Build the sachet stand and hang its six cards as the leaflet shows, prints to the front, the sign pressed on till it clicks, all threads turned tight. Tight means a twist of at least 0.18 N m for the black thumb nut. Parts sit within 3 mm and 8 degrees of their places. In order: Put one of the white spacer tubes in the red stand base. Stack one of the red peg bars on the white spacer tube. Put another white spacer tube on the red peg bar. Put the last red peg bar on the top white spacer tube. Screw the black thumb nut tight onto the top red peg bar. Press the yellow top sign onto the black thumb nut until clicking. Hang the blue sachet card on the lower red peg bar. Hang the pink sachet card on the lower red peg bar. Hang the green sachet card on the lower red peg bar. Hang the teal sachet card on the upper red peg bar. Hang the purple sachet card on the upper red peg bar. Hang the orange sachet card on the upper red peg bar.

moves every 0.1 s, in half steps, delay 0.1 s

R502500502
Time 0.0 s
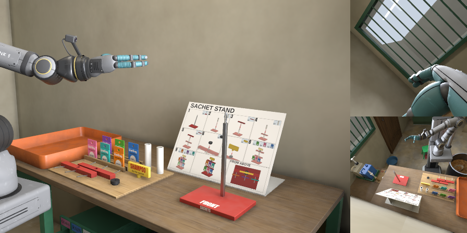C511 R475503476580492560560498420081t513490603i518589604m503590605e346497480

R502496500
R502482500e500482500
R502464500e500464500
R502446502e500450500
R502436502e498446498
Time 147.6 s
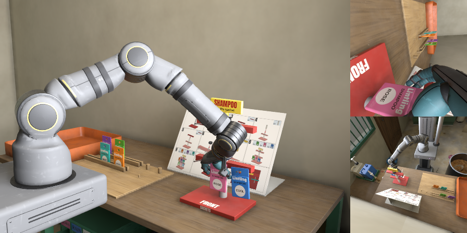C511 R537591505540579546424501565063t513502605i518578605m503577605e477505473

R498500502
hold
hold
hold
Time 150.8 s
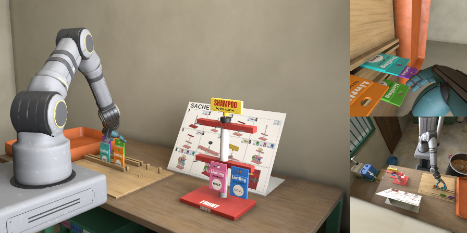C511 R441590594547568556423501564064t513501605i518577605m503578605e430497502

R464526543
R481514524
R493504509502500498500
R500500502
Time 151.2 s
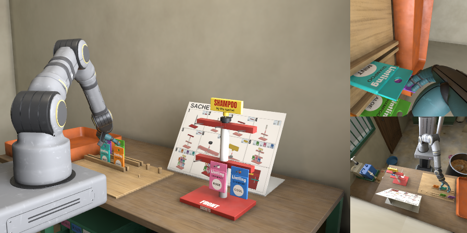C511 R436593600547568556423500564064t513501605i518577605m503578605e427502505

hold
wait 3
R504498499
R505498497
hold
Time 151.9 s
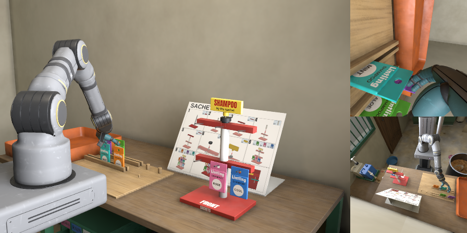C511 R437593600548567557423501564064t513501605i518577605m503578605e426502505

hold
hold
hold
R507504505t500498500i500502500m500502500
R512512512
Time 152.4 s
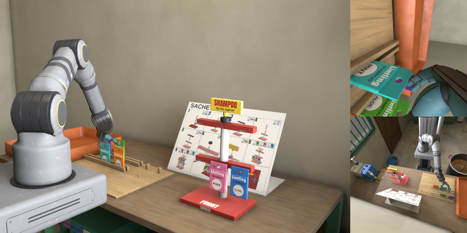C511 R437593599548567557423501564064t513501605i518577605m503578605e426502505

R518518519
R518522519
R519524521
R519526521
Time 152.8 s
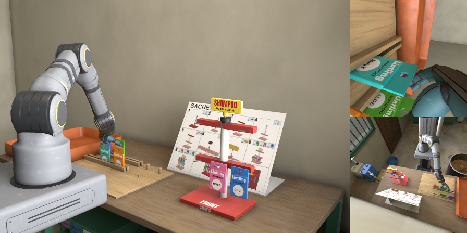C511 R439596603548567557423501564067t512499605i518579605m503579605e429506508

R519524521
R518520519
R514512512
hold
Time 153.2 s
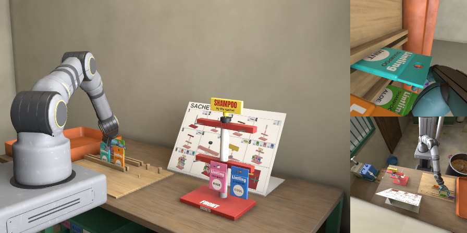C511 R442600606548567557423501564067t512499605i518579605m503579605e431512510

R504502501
hold
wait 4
R498498500
hold
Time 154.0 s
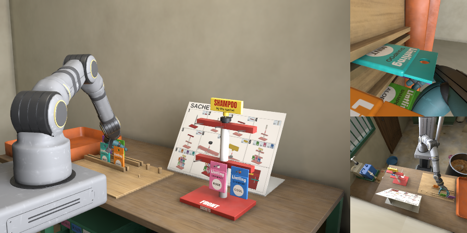C511 R443601607548567557423501564067t512499605i518579605m503579605e431512510

hold
hold
R502500498t500502500i500497500m500497500
R502500500t500504500i500495500m500495500
Rt500504500i500495500m500495500
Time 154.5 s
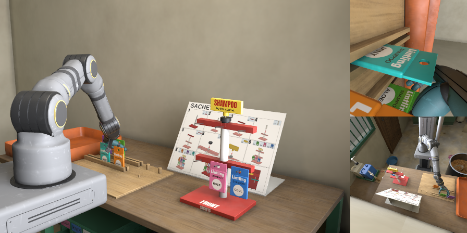C511 R442601607548567557423501564063t513501605i518576605m503577605e431512510

R502500500t500504500i500495500m500495500
Rt500504500i500495500m500495500
Rt500504500i500495500m500495500
Rt500499500i499500500m500495500
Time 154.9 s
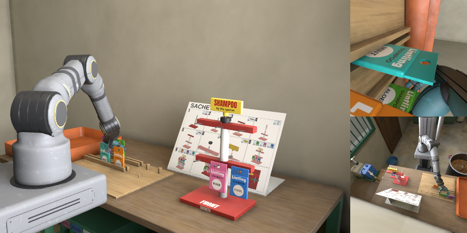C511 R442601607548567557423501564055t513504605i518572605m503571605e431513510

Rt500503500i500498500m500500501
Rt500508500i500495500m500499500
Rt501510500
R502488498t501510500i500494500m500497499
R502472498
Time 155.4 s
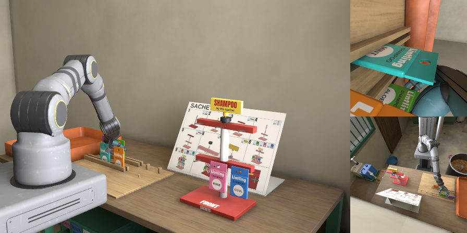C511 R442601607548567557423501564054t513505605i518571605m503571605e431512510

R499456496i499493500
R491448489
R487448476
R487454462
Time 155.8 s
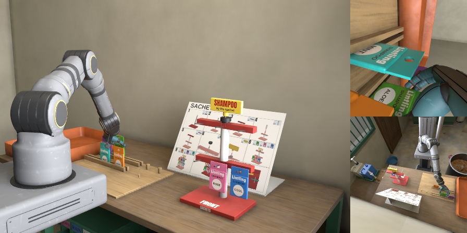C511 R442594606548567557423501564053t513505605i518571605m503570605e431506507

R506462446500500502500e490444468
R534468428
R565470410498500502500
R590472393498498502500
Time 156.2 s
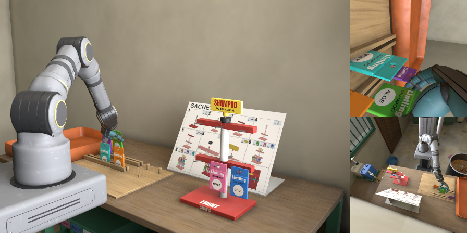C511 R444588597547567557423500564053t513505605i518571605m503570605e431496501

R599476383495498503500
R602486375
R601496371495500503500
R600506367495500503500
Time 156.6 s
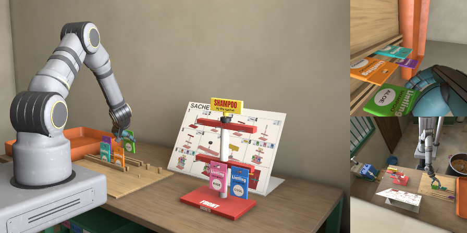C511 R460585577546569556423500563053t513505605i518571605m503570605e439488492

R600512365
R596514364495500503500
R592514363495500503500
R590512361495500503500e540498471
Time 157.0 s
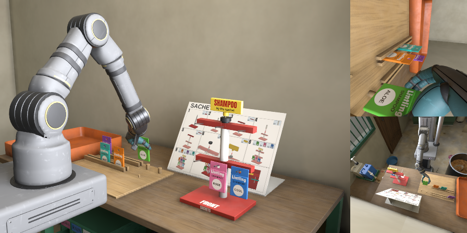C511 R476587555545571555423500563053t513505605i518571605m503570605e447485485

R586512361495500503500
R583512358495500503500
R582510360495498503500
R590508365495498503500
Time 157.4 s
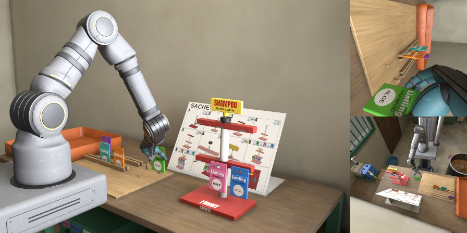C511 R491589531544573553422500563053t513505605i518571605m503570605e454486480

R595506382495500503500
R600504405495500503500
R590502434495500503500
R573500458t499509500
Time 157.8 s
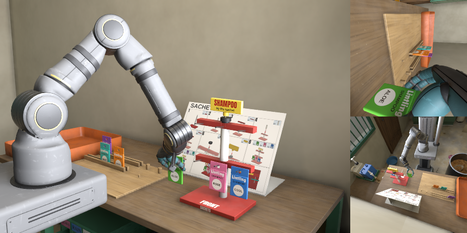C511 R507590512542575552422500563053t513505605i518571605m503570605e464491476

R547500478498500502500
R526500489
hold
hold
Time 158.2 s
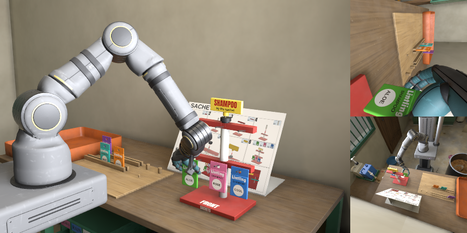C511 R515590508541576551422500562053t511505604i518571605m503570605e467493476

hold
Rt502509500
hold
R500500502
hold
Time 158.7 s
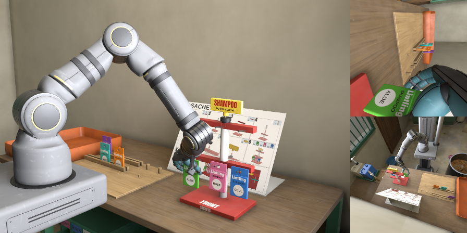C511 R515590508541576551422500562053t512505605i518571605m503570605e467493476

hold
R503498505500502500500
R505498507498504502500
R507498507498504502500
R507498507498504502500
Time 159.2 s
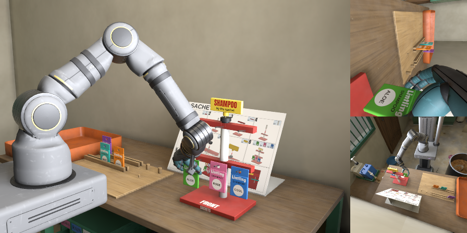C511 R515590509541576550423500564053t512505605i518571605m503570605e466493476

R509498509498504502500
R512500514
R514502516
R516502518
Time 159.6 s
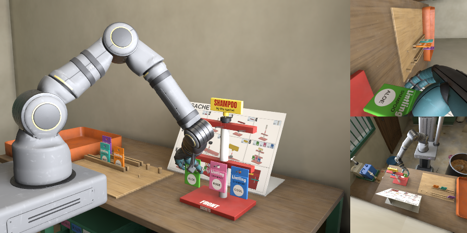C511 R517590511541577548424500565053t512505605i518571605m503570605e467494477

R517502521
R517504523
R517504523
R517504523
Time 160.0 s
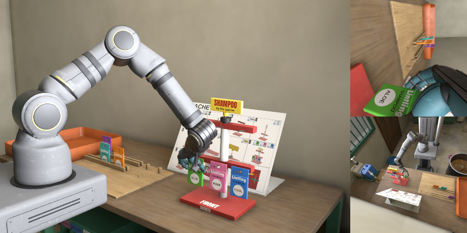C511 R520590514541577548424500565053t512505605i518571605m503570605e468496478

R514504516
R509506511
hold
R502502502
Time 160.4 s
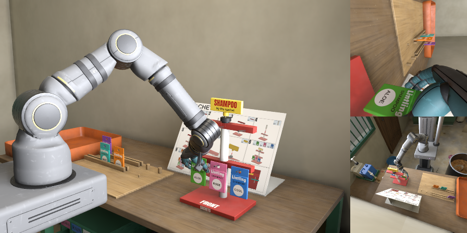C511 R522591517541577548424500565053t512505605i518571605m503570605e469498479

hold
hold
Rt500504500i500497500m500499500
Rt500501500i500499500m500499500
Rt500499500i500501500m500501500
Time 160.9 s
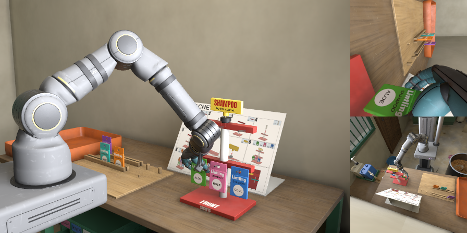C511 R522591517542577548424500565054t512504604i518572605m503570605e469498479

Rt500498500i500502500m500502500
Rt500498500i500502500m500503500
Rt500497500i500503500m500504500
Ri500504500m500506500
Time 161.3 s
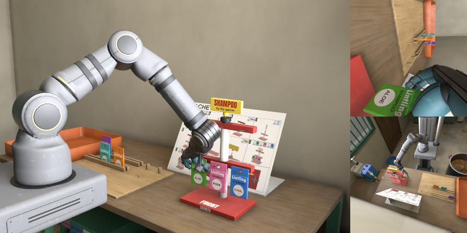C511 R522591517542577548424500565059t512502604i518574605m503573605e469498479

Rt500499500
hold
hold
hold
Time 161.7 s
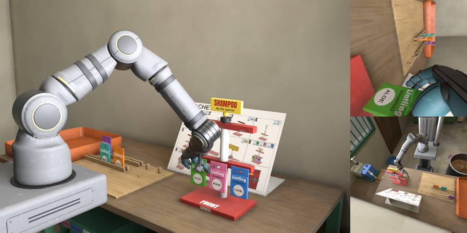C511 R522591517542577548424500565064t512501604i518577605m503577605e469498479

R498500502
hold
hold
hold
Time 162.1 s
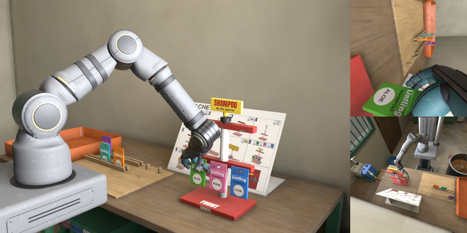C511 R521591517542577548424500565064t512501604i518577605m503577605e469498479

hold
R491484493
R480470485
R465456479
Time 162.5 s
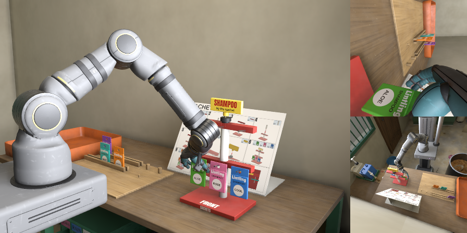C511 R520589516542577548424500565064t512501604i518577605m503577605e467496479

R452454479
R426468494502500498500
R402486510
R376502531502500498500
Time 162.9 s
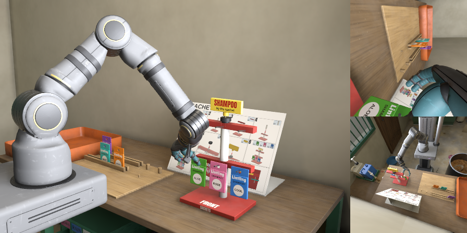C511 R509584514543576549424500565064t512501604i518577605m503577605e459487476

R364508548502498498500
R364512566504498499500
R367514582505498497500
R374514593e448488523
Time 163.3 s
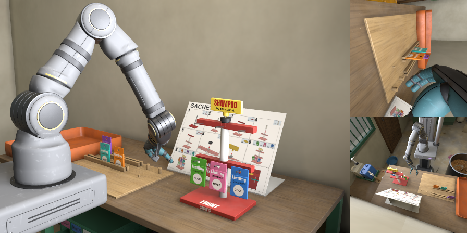C511 R487585524544574551424500565064t512501604i518577605m503577605e450481476

R379514600503498496500e449496529
R383514603505498497500e453502536
R384514605
R384514607505500497500
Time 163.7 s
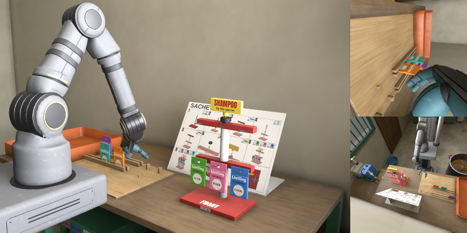C511 R466588542545572552424501564064t512501604i518577605m503577605e441481481

R386514607505500497500
R386514609505500497500
R388512609506498497500
R389512612
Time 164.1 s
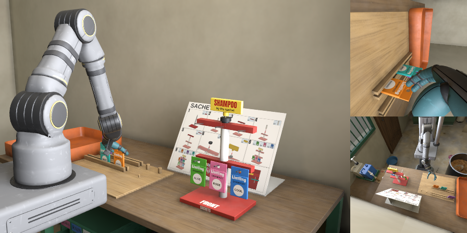C511 R447590560546570554423501564064t512501604i518577605m503578605e434484489

R394512610505498497500
R405512602504500499500
R417510589504500499500
R440506568504500499500
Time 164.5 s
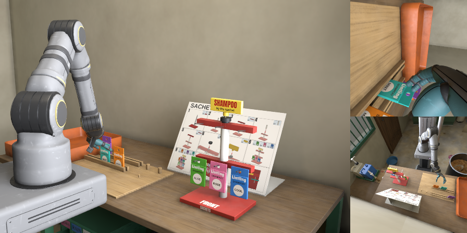C511 R430593578547568556423501564064t512501604i518577605m503578605e425490497

R459504549
R478502527
hold
R500498502
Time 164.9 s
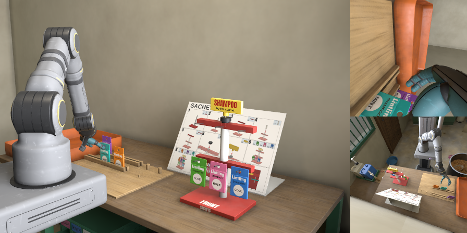C511 R424593584547567557423500564064t512501604i518577605m503578605e422494500

hold
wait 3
R504498499
hold
hold
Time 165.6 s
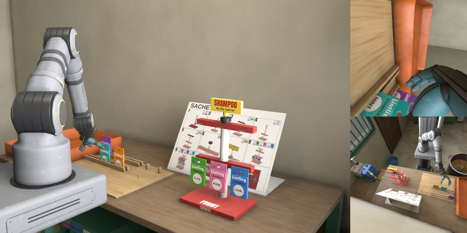C511 R424593584547567557423500564064t512501604i518577605m503578605e422493500

hold
R508506503t500498500i500502500m501502500
R513514510
R518520517i500502500
R520522519
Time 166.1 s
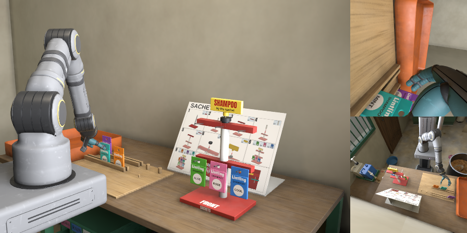C511 R425595586547567557423500564067t512499604i518579606m504579605e423495501

R521524521
R521526521
R521524521
R518522519
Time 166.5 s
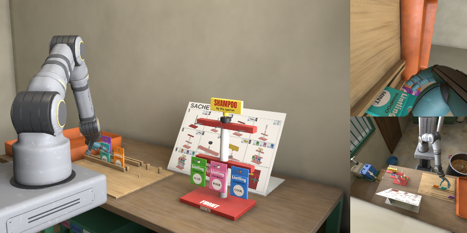C511 R429599589547567557423500564068t512499604i518579606m504579605e425500504

R512514512
hold
hold
hold
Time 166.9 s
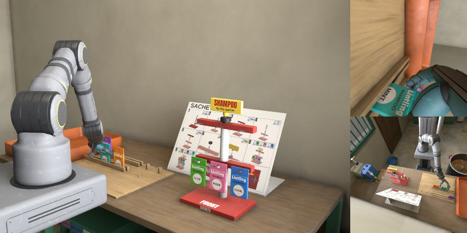C511 R430601591547567557423500564068t512499604i518579606m504579605e426502506

Rt501503500i500498500m500497500
R502500500t501505500i500496500m500495500
Rt500505500i500496500m500495500
Rt500505500i500496500m500495500
Rt500505500i500496500m500495500
Rt500505500i500496500m500495500
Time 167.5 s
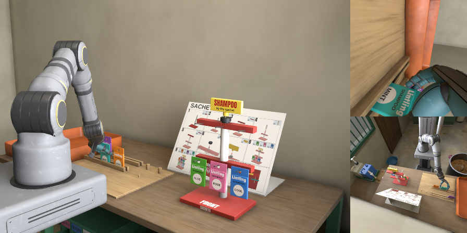C511 R430601591547567557423500564057t513505604i518574606m504573605e426502506

Rt500499500i500496500m499500500
Rt500503500i500499500m499500500
Rt500508500i500497500m500499500
Rt500511500i500496500m500497500
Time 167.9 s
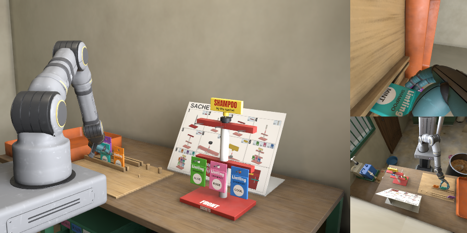C511 R430601591547567557423500564055t513505604i518573605m503572605e426502506

R502490500i500495500
R502472500i499494500m500496500
R499456496
R493446489t501508500m500497500
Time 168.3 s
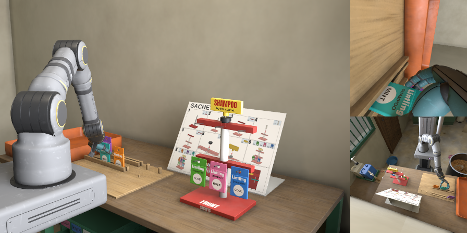C511 R430599591547567557423500564053t513507605i518573605m503571605e426500504

R487450478
R485456464
R501464448495500503500
R530468433491500507500
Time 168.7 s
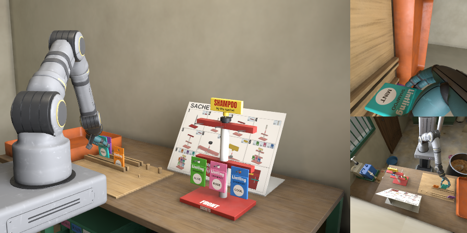C511 R428591587547567557423500564052t513507605i517573605m503570605e425492499

R560470418484500512500
R585470401482500516500
R600468391480500515500
R609468386480500513500
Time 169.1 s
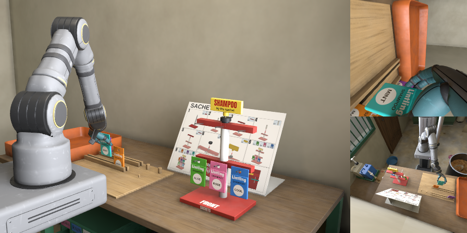C511 R438586573543575551423500564052t513507605i517573605m503570605e435484488

R611466384482500512500e544460415
R613468385484500512500e527466423
R613468385486500510500
R615470385486500510500
